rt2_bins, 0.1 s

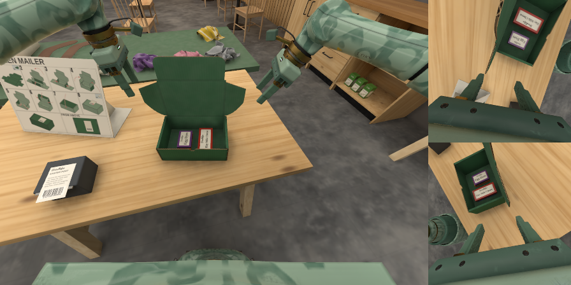R 594 -153 222, 4 47 -88, 99 -16 -4, 69. L 597 259 246, 2 -11 -99, -99 -16 0, 67. Base. Head 0 53. Camera 163 0 529, 60 0 -80, 0 -100 0

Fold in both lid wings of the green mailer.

0 135 133 131 131 126 137 95 135 127 131 127 128 118 100 128 128 128 128 128
